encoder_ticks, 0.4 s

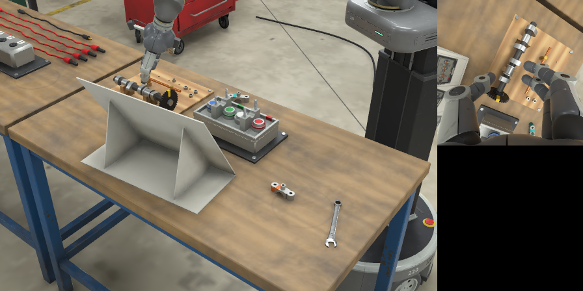R joints 6 57 -21 76 -1 38 99, 743 -292 952, 20 -28 -94, -66 -75 8, 54, tips 0 -42 176, 30 35 178, 0 35 178, -30 125 157. Torso joints 869. Base. Camera 1258 1239 1803, -36 -73 -58, -89 45 -1
2120,2702,1815,2909,2032,2481,3173,54,0,-42,176,30,35,178,0,35,178,-30,125,157,869,0,0,2048

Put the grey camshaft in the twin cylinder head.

2087,2790,1730,2799,2046,2587,3326,49,0,-38,176,30,33,178,0,34,178,-30,125,156,869,0,0,2048
